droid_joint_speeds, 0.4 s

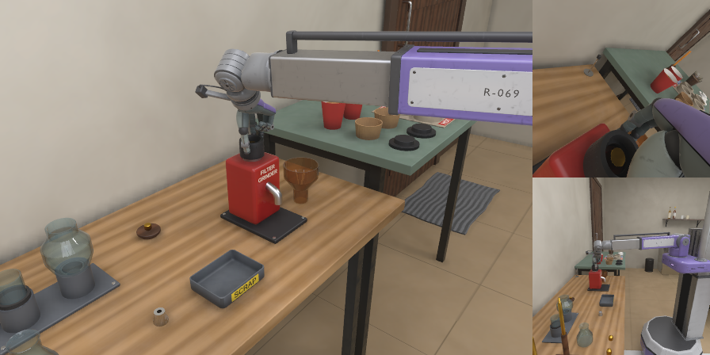R joints 0 87 200 -36 -82 84, 762 -103 208, -1 1 -100, 17 -99 -1, 52, tips 15 13 122, 24 81 123, 6 80 122, -8 29 68, -17 30 59. Torso joints 705. Base. Camera 240 734 620, 45 -77 -46, -87 -49 -3

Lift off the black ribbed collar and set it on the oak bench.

[0.25, -0.01, -0.137, 0.81, 1.05, -2.14, 0.60, 0.000, 0.000, 0.000, 0.000, 0.000, 0.000, 0.000, 0.000, 0.000, 0.000, 0.001, -0.006, 0.000, 0.003, -0.002, 0.000, 0.000, 0.000, 0.000]
